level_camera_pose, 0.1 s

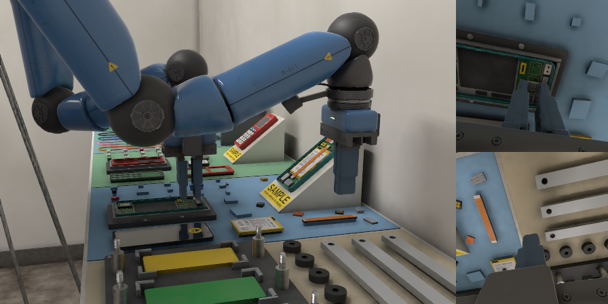R 181 225 752, 0 100 0, 23 0 -97, 0. L -73 279 900, 0 100 0, 97 0 25, 15. Base. Camera 314, 0 22 98, 100 0 0
R545556438500600500523500403000 L482570475500600500597500525015 B500500500

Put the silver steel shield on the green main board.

L482571475500600500597500525000
